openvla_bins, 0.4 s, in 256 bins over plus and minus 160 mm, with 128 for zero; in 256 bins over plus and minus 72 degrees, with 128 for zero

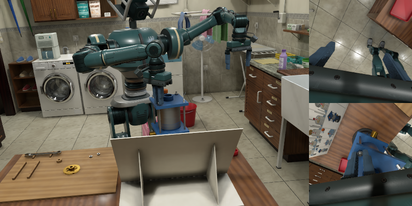R 18 -8 1105, 7 94 34, -75 -18 64, 12. L 414 -187 1368, 6 94 32, -92 18 -35, 110. Base. Camera 1463, -6 -94 -33

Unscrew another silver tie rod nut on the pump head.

128 128 128 123 54 102 0 128 128 128 128 128 128 255 128 128 128
